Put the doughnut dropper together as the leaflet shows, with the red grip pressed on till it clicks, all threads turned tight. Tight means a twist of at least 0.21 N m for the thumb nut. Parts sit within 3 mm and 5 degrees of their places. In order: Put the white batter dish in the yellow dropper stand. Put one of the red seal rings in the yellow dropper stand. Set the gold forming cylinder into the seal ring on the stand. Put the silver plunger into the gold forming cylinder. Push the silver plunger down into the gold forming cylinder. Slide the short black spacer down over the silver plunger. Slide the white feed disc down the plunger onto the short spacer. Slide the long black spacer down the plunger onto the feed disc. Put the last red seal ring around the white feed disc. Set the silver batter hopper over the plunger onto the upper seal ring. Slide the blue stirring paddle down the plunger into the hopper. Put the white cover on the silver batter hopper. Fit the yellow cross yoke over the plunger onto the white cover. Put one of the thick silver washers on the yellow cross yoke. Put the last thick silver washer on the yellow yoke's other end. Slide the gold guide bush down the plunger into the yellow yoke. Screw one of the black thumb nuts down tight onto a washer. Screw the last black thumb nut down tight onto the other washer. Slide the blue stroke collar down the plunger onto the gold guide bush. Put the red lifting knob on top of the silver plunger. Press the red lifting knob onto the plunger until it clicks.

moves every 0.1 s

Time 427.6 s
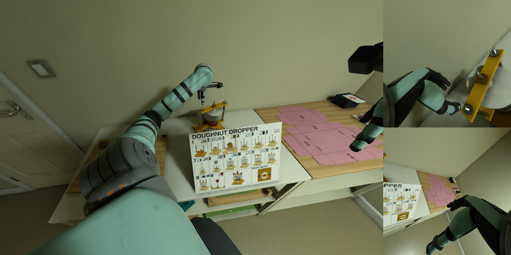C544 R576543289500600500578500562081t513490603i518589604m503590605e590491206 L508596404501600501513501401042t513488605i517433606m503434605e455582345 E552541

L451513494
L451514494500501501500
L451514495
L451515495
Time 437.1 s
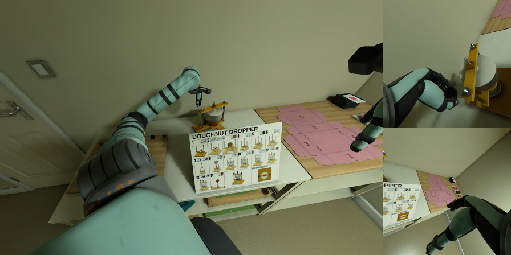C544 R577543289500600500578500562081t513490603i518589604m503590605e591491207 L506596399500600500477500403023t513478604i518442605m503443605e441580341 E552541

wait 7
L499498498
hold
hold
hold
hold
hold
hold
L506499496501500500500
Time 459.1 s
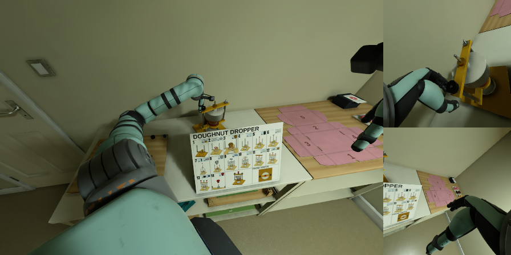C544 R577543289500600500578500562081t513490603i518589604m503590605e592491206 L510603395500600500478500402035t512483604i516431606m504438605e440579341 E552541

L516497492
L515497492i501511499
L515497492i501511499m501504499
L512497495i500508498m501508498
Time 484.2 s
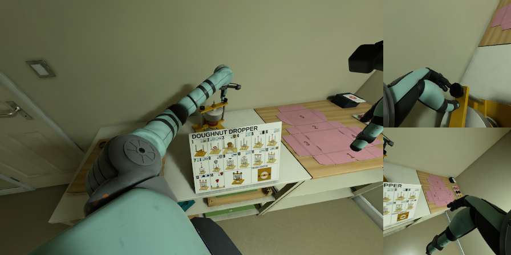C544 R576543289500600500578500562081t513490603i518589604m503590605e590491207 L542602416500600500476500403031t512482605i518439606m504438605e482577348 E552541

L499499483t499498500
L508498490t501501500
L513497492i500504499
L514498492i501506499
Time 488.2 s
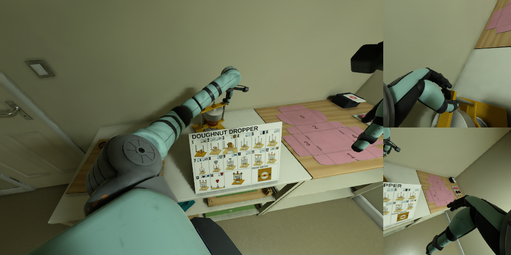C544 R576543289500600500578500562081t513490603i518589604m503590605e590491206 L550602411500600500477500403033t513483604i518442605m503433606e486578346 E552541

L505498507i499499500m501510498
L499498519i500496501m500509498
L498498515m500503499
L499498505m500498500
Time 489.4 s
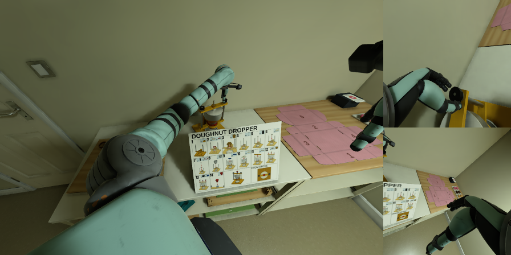C544 R576543289500600500578500562081t513490603i518589604m503590605e590491207 L543602418500600500477500403034t514485605i518439606m504438605e484576348 E552541

L489499482t494493499
L499498483t499498500
L508498489t501501500
L513498492
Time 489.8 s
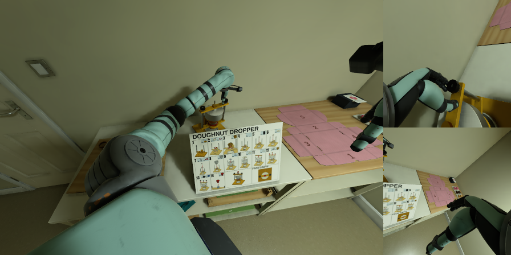C544 R577543289500600500578500562081t513490603i518589604m503590605e591491206 L544602413500600500477500403034t512482605i517432606m504438605e480578347 E552541

L515498493i501506499
L514498493i501510499
L513498492i500511499
L512498492i500509499m501507499
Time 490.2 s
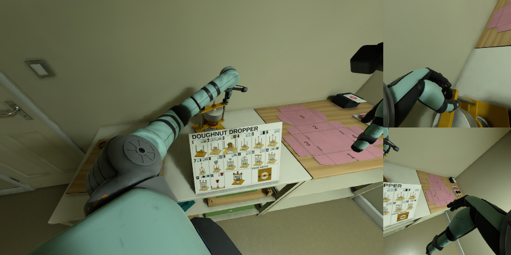C544 R576543289500600500578500562081t513490603i518589604m503590605e590491206 L549602411499600500477500403034t512483604i518440605m503431606e484578346 E552541

L511498495i500506499m501510499
L505498507i500499500m500510498
L498498519i500496501m500509498
L491498517
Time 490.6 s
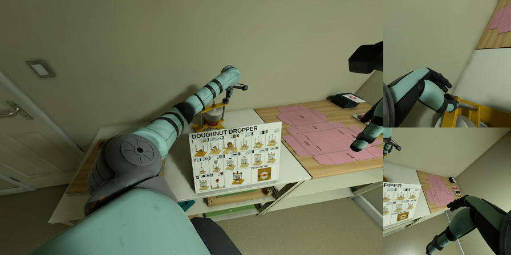C544 R576543289500600500578500562081t513490603i518589604m503590605e590491207 L550602417500600499476499403029t512483604i518440605m504442604e488575347 E552541

L486499508m500498500
L483499504i500499500m500496501
L481499502
L483499492t495493500
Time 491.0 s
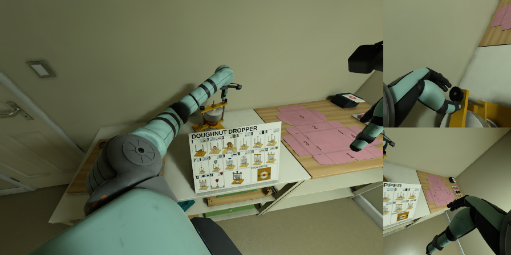C544 R576543289500600500578500562081t513490603i518589604m503590605e590491207 L543602418500600500477500403034t514486605i518438606m504439605e483575348 E552541

L489499481t496493499
L499498483t499498500
L508498490t501500500
L513498492
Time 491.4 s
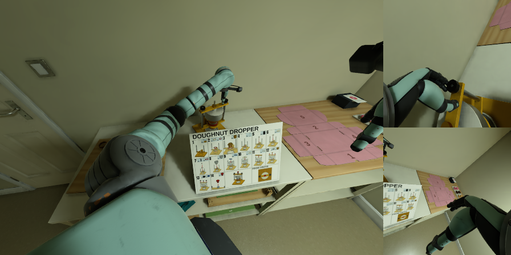C544 R576543289500600500578500562081t513490603i518589604m503590605e591491206 L544602413500600500477500403034t512482605i517432606m504439605e480579347 E552541

L514498492t501501500i501506499
L514498493i501510499
L514498492i500511499
L513498492i500510499m501506499
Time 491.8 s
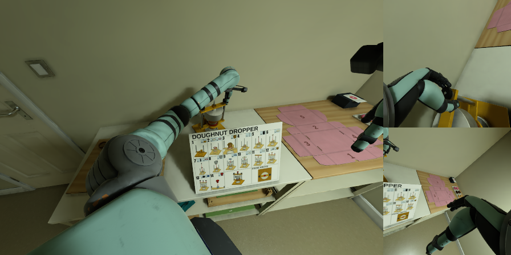C544 R576543289500600500578500562081t513490603i518589604m503590605e590491206 L549602411499600500477500403034t513483604i518440605m503431606e484578346 E552541

L511498495i500506499m501509498
L505498507i500499500m501510498
L498498519i500496500m500509498
L491498517i500496501m500503500
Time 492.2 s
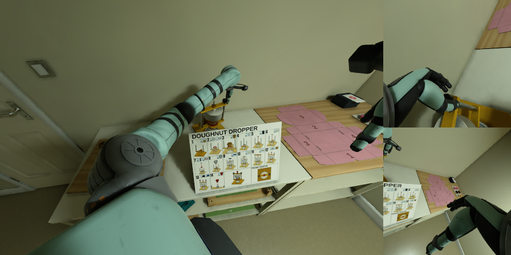C544 R576543289500600500578500562081t513490603i518589604m503590605e590491207 L550602417500600499476499403029t513483605i518440605m504442604e488575347 E552541

L486498508m500498501
L482498504
L481498502t495496500
L483499491t494493499m500498500
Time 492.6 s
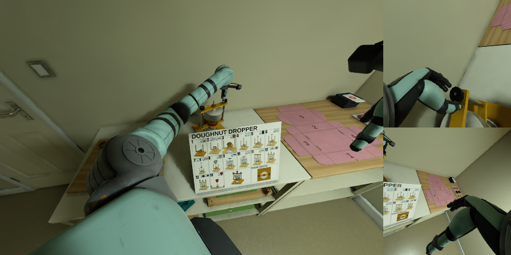C544 R576543289500600500578500562081t513490603i518589604m503590605e590491207 L543602418500600500477500403034t514486605i518439606m504439605e483575348 E552541

L489499481t495493499
L499499483t499498500
L508498490
L513497492t501501500
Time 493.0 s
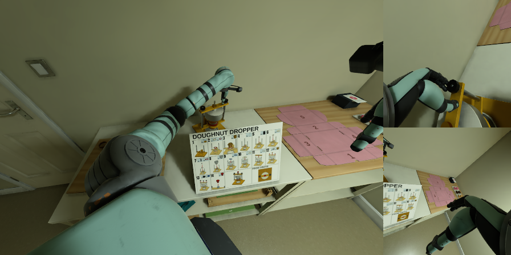C544 R576543289500600500578500562081t513490603i518589604m503590605e591491206 L544602413500600500477500403034t512482605i517432606m504438605e480579346 E552541

L515497492t501501500i501506499
L514498492i501509499
L514498492i500511499m500503500
L514498492i500510498m501506499
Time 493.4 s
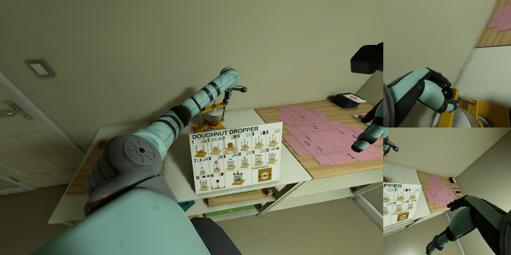C544 R576543289500600500578500562081t513490603i518589604m503590605e591491205 L548603411499600500477500403035t512483605i518439605m502431606e484578346 E552541

L512497494i500508499m501509499
L506497506i500501500m501511498
L500498519i500496501m501509498
L498498515m500504499
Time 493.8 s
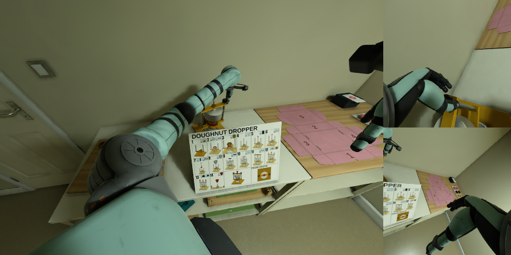C544 R576543289500600500578500562081t513490603i518589604m503590605e590491207 L550602417500600499476499403029t512483605i518441605m504442605e489575347 E552541

L498498505m500498500
hold
Lm500497501
L498498498
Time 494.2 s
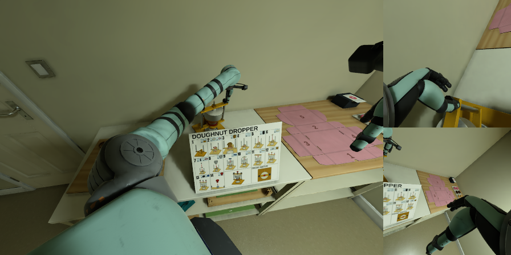C544 R576543289500600500578500562081t513490603i518589604m503590605e590491206 L550602417500600500476500403032t513484605i518439605m504439605e489574347 E552541

L493498500
L486498502
L482498503
L481498502t493498499
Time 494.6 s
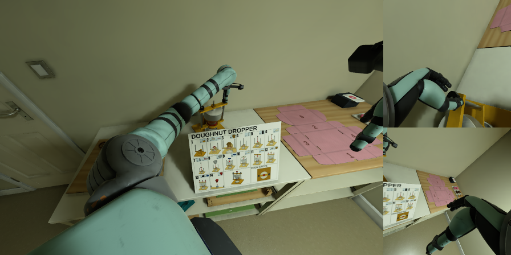C544 R576543289500600500578500562081t513490603i518589604m503590605e589491207 L545602418500600500477500403035t523486605i518439605m504439606e485575348 E552541

L481499492
L484499482t489494499e478510500
L497499484t495497500
L508498490t499500500
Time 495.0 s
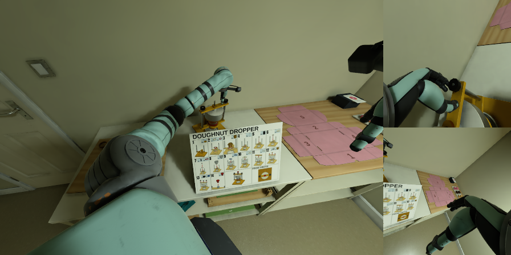C544 R576543289501600500578500562081t513490603i518589604m503590605e591491206 L543602413500600500477500403033t511482604i518435606m504439606e479578347 E552541

L514498492t501501501
L516498492i501505500
L516498492t501500500i501508499
L516497492i501511499
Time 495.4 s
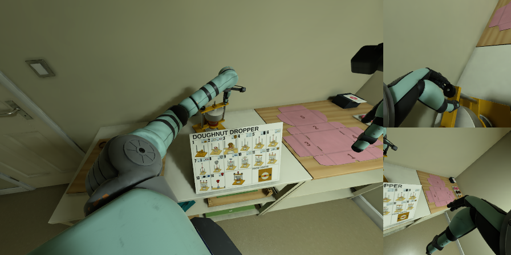C544 R577543289500600500578500562081t513490603i518589604m503590605e591491205 L547603412499600500477500403037t512483605i517433606m502434606e483578346 E552541

L516497491i501511499m501504499
L514497493i501509499m502507498
L506498506i501502500m502509498
L498498519i500497500m501507498
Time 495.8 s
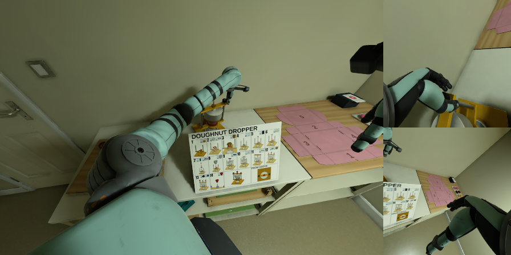C544 R576543289500600500578500562081t513490603i518589604m503590605e590491207 L550602414499600500476499403029t512483604i518443605m504439605e487576347 E552541

L490498517m500501499
L485499509i499497500m499499500
L482499505
L481498502
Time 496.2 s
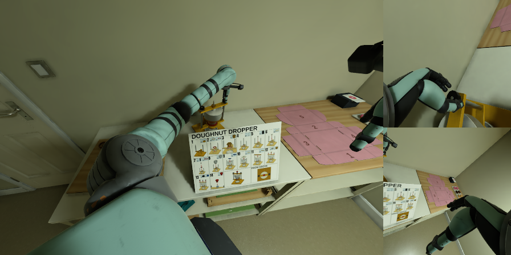C544 R576543289500600500578500562081t513490603i518589604m503590605e590491207 L545602418500600500477500403036t521488605i517439605m503439605e485574348 E552541

L482498491t491495500m500499501
L488498481t492493499
L498499484t498497499
L508499490t501500500
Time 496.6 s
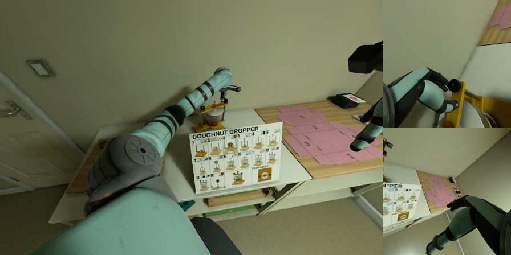C544 R576543289501600500578500562081t513490603i518589604m503590605e591491206 L542602413500600500477500403033t511482604i517435605m503438606e479578347 E552541

L513498492i501503500
L515498492i501505500
L515498492i502508500
L515497492i502511499
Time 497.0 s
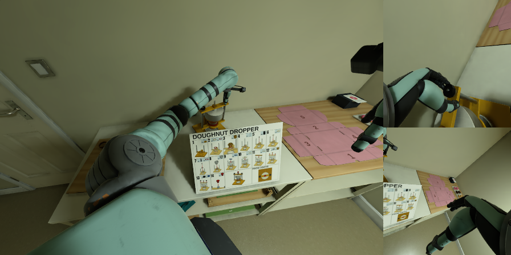C544 R577543289500600500578500562081t513490603i518589604m503590605e591491205 L547603412499600500477500403037t512483604i517433606m502433606e483578346 E552541

L515497491i501511499
L514497493i501509499m502508498
L507497506i500502500m502510498
L498498519i500497501m501508498
